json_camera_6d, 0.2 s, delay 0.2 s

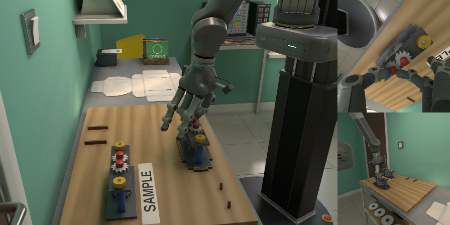R 75 19 970, -11 86 51, -68 31 -67, 12, tips 0 -19 157, 30 95 176, 0 16 158, -30 95 176. Base. Camera 555, 0 -90 -43
{"arm": {"position": [0.075, 0.019, 0.970], "rotation": [0.726, 0.415, -0.548, -0.679, 0.309, -0.666], "gripper": 0.012, "thumb": [0.000, -0.019, 0.157], "index": [0.030, 0.095, 0.176], "middle": [0.000, 0.016, 0.158], "ring": [-0.030, 0.095, 0.176]}, "base": [0.000, 0.000, 0.000]}

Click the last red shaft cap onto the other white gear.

{"arm": {"position": [0.076, 0.023, 0.971], "rotation": [0.727, 0.416, -0.546, -0.679, 0.316, -0.663], "gripper": 0.000, "thumb": [0.000, -0.006, 0.151], "index": [0.030, 0.095, 0.176], "middle": [0.000, -0.004, 0.149], "ring": [-0.030, 0.095, 0.176]}, "base": [0.000, 0.000, 0.000]}
